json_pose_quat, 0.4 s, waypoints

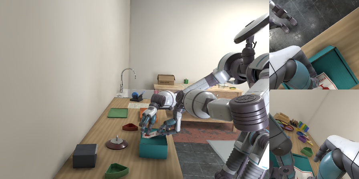R 707 120 120, 25 34 -91, 53 74 42, 30, tips 22 24 153, 22 94 155, 8 54 93. L 612 108 114, 85 -12 -51, 50 -7 86, 0, tips 22 -49 153, 25 -64 155, 9 -56 78. Base. Camera 829 1202 598, -5 -98 -20, -100 4 3
{"right": {"position": [0.707, 0.120, 0.120], "rotation": [0.069, 0.299, 0.929, 0.204], "gripper": 0.030, "thumb": [0.022, 0.024, 0.153], "index": [0.022, 0.094, 0.155], "middle": [0.008, 0.054, 0.093]}, "left": {"position": [0.612, 0.108, 0.114], "rotation": [0.374, 0.654, 0.571, 0.327], "gripper": 0.000, "thumb": [0.022, -0.049, 0.153], "index": [0.025, -0.064, 0.155], "middle": [0.009, -0.056, 0.078]}, "base": [0.000, 0.000, 0.000]}

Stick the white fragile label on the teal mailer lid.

{"right": {"position": [0.708, 0.121, 0.115], "rotation": [0.069, 0.299, 0.929, 0.205], "gripper": 0.032, "thumb": [0.021, 0.022, 0.153], "index": [0.022, 0.093, 0.155], "middle": [0.008, 0.055, 0.092]}, "left": {"position": [0.612, 0.107, 0.113], "rotation": [0.374, 0.654, 0.570, 0.327], "thumb": [0.024, -0.060, 0.149], "index": [0.027, -0.054, 0.151], "middle": [0.009, -0.055, 0.079]}}
